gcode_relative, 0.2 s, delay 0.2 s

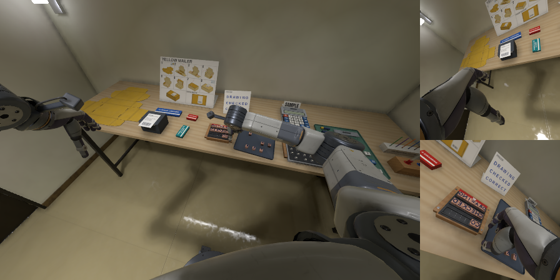R 589 -262 69, 0 0 -100, 83 -56 0, 21, tips 15 23 125, 15 73 126, 7 44 74, -10 40 66, -21 39 59. L 517 260 257, 0 0 -100, -100 0 0, 96, tips 15 12 123, 21 -106 124, 4 -106 125, -13 -107 122, -28 -104 102. Base. Camera 127 -20 574, 66 -18 -73, -26 -96 0

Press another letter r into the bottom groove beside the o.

T1 G91 G1 X-12.6 Y-23.4 Z-10.5 A-0.1 B0.0 C-2.0 S20.2
